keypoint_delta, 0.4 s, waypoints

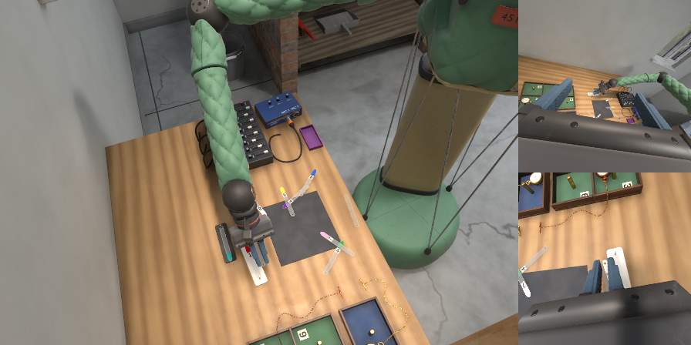R -69 1013 371, 23 80 -56, -93 1 -38, 12. L 381 464 180, -93 32 18, 9 -29 95, 110. Camera 1896, -6 83 55, 100 8 0

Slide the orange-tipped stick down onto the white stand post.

R487508472495499499503499502 L499501499
